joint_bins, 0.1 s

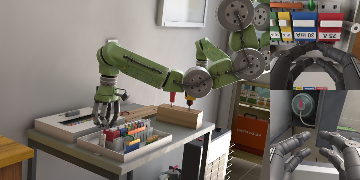R joints 26 -20 73 57 125 141 -91, 438 -374 921, 0 0 -100, -98 -18 0, 14, tips 19 -15 146, 18 15 147, -18 15 147, -18 -16 147. L joints 29 -22 73 57 129 137 9, 426 383 912, 2 0 -100, 1 100 0, 0, tips 18 7 145, 18 -5 144, -18 -10 147, -18 9 147. Torso joints 749. Base. Camera -371 1343 1313, 57 -80 -21, -80 -59 8

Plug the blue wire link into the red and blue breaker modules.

128 128 128 128 128 128 128 29 128 128 128 128 128 128 128 128 128 128 128 128 128 128 133 126 125 133 125 92 128 135 127 128 122 127 128 124 128 128 131 128 128 128 128 128
